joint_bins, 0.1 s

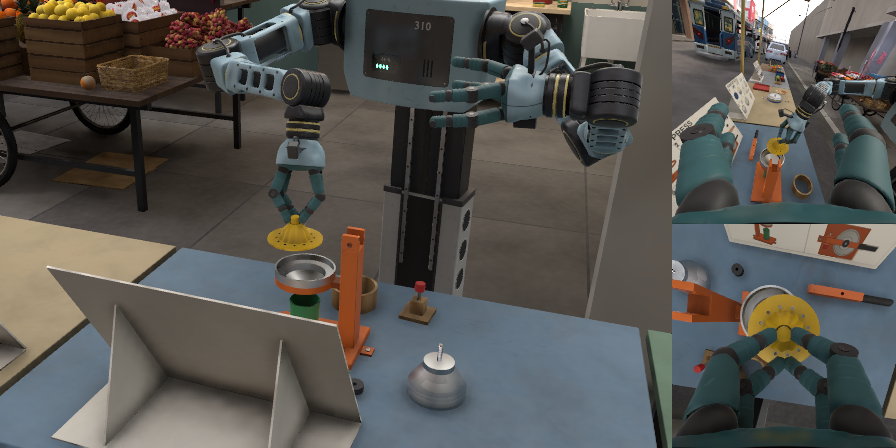R joints 73 24 -80 95 -120 81 -40, 525 -20 232, 30 11 -95, 34 -94 0, 10, tips 18 -13 131, 19 13 131, -19 6 130, -19 -5 130. L joints 49 42 -10 71 -54 92 -141, 547 245 493, 10 -99 -7, -97 -12 19, 112, tips 19 66 131, 19 -66 131, -19 -66 131, -19 66 131. Torso joints 833. Base. Camera 1520 564 719, -82 -42 -40, -47 88 3

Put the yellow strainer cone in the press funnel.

126 125 126 123 126 124 127 0 128 128 128 128 128 128 128 128 128 128 128 128 128 128 128 128 128 128 128 255 128 128 128 128 128 128 128 128 128 128 128 128 128 128 128 128
